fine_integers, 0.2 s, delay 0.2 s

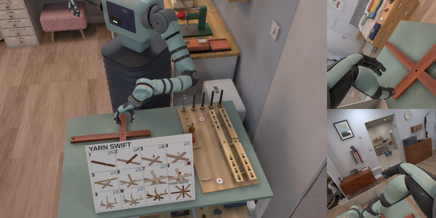R 343 71 595, -2 91 -41, 100 4 4, 81, tips 13 -10 103, 18 89 104, 3 90 105. L 446 319 153, 14 13 -98, -68 73 0, 40, tips 13 -13 104, 20 -65 105, 5 -66 106. Base. Camera 1092 1012 1185, -56 -41 -72, -59 81 -1
34257,7145,59535,-14704,-15695,-9923,8060,1260,-1033,10330,1784,8897,10429,338,8961,10529,44646,31923,15279,-10799,27541,1031,4006,1263,-1282,10436,2038,-6542,10513,491,-6554,10556,0,0,0

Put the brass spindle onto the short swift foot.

34182,7222,59557,-14704,-15697,-9930,8060,1258,-1031,10331,1785,8895,10429,337,8961,10529,38655,38669,17786,-11661,29016,159,3946,1254,-1332,10435,2038,-6522,10511,490,-6540,10555,-1,2,-2
